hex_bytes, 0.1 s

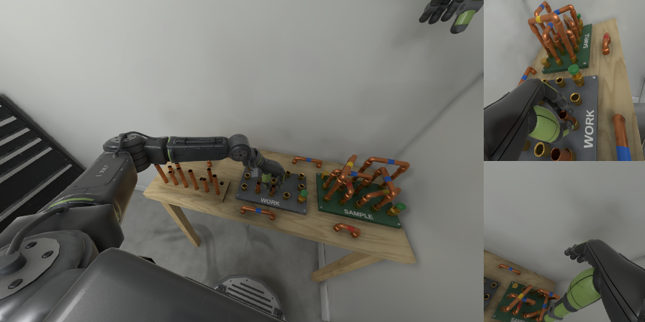R 341 38 362, 0 100 -1, 36 0 93, 96, tips 15 -12 123, 21 106 124, 4 106 125, -13 107 122, -28 104 102. L 116 510 331, 11 98 -19, -96 5 -27, 7, tips 15 -34 124, 24 -55 125, 5 -58 125, -10 -43 56, -22 -42 51. Base. Camera 560, 0 74 68, 100 0 0

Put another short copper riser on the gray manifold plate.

8008008008008008000008008008008008008008008008008008008008008008008037FE7F3800800800E1B8008268008017DD8008007DE801800800800800800800800800800
